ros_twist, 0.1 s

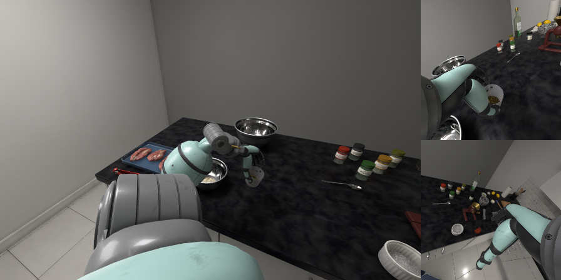R 454 10 500, 0 0 -100, 100 0 0, 96, tips 15 -12 123, 21 106 124, 4 106 125, -13 107 122. L 371 440 142, 22 -23 -95, -89 -44 -10, 46, tips 15 -16 124, 21 -76 125, 4 -76 125, -12 -70 121. Camera 81 85 531, 29 81 -50, 94 -35 -1

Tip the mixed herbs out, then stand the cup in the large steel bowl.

right_twist: {linear: {x: 0.000, y: 0.000, z: 0.000}, angular: {x: 0.00, y: 0.00, z: 0.00}}
right_gripper: {position: 0.096}
right_thumb: {thumb_x: 0.000, thumb_y: 0.000, thumb_z: 0.000}
right_index: {index_x: 0.000, index_y: 0.000, index_z: 0.000}
right_middle: {middle_x: 0.000, middle_y: 0.000, middle_z: 0.000}
right_ring: {ring_x: 0.000, ring_y: 0.000, ring_z: 0.000}
left_twist: {linear: {x: -0.073, y: 0.192, z: 0.026}, angular: {x: 0.49, y: 0.00, z: 0.29}}
left_gripper: {position: 0.031}
left_thumb: {thumb_x: 0.000, thumb_y: 0.000, thumb_z: 0.000}
left_index: {index_x: 0.000, index_y: 0.000, index_z: 0.000}
left_middle: {middle_x: 0.000, middle_y: 0.000, middle_z: 0.000}
left_ring: {ring_x: 0.000, ring_y: 0.000, ring_z: 0.000}
